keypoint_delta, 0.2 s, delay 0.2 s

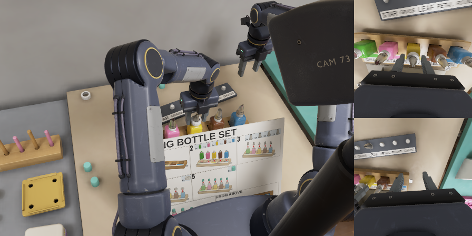R 291 769 843, 0 100 -1, 89 0 45, 52. L 108 835 670, 0 100 0, 96 0 27, 44. Base. Camera 951, 4 78 63, 100 -5 0

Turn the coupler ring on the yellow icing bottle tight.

R500500500 L500500500461500542538499457 B500500500
